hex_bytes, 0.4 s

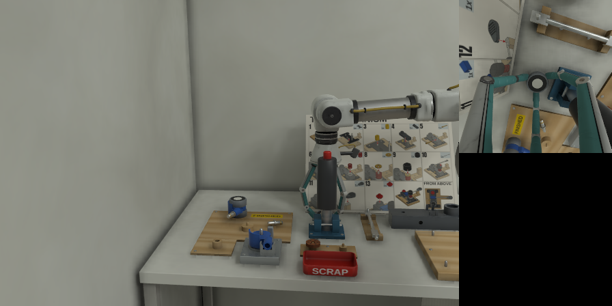R 248 477 1244, 0 100 0, -41 0 -91, 41, tips 0 -23 197, 25 16 199, -24 16 199. Base. Camera 1277, -1 23 97, 100 3 0

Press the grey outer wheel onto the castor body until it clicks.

63A92D5D580080034ED918007EC8027FE7F07FA800800800800800800
